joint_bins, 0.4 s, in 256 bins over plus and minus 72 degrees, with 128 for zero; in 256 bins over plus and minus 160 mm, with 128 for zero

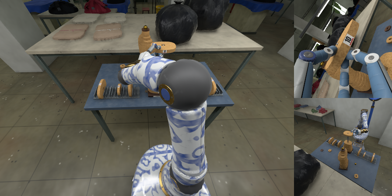R joints -25 15 3 111 76 -79 128, 597 8 354, 70 -71 6, 4 -5 -100, 11, tips 0 -21 147, 6 8 143, -6 8 143. Torso joints 342. Base. Head -7 49. Camera 18 142 644, 66 -8 -75, -12 -99 0

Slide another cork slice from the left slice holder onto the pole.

128 141 128 136 124 122 149 81 128 115 131 145 137 133 111 137 133 128 128 128 128 128 128
